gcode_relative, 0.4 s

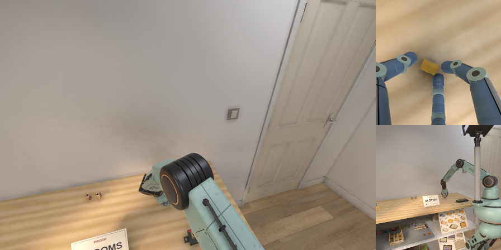R 579 166 832, 30 -33 -90, -82 -56 -7, 31, tips 0 -44 147, 12 7 147, -12 7 147. Base. Camera 61 187 1566, 86 -22 -46, -25 -97 0

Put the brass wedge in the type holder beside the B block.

G91 G1 X0.5 Y0.1 Z-0.4 A0.0 B0.0 C0.0 S18.9
M100 (thumb) 0.0 8.0 0.0
M100 (index) -4.9 -2.9 -1.0
M100 (middle) 3.9 -2.9 -1.0
